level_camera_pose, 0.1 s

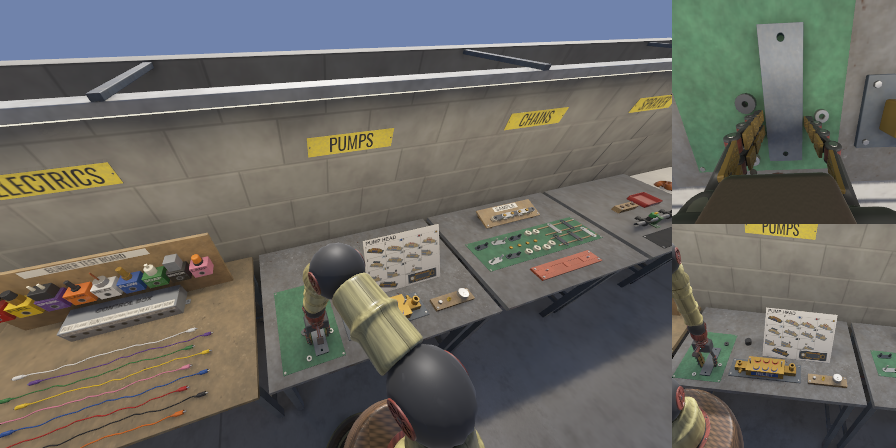R -74 1037 373, 0 100 0, 95 0 30, 65. Base. Camera 1057, 0 69 72, 100 0 0
R482759343500600500595500530065 B500500500

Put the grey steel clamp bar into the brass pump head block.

R482759343500600501595500530025
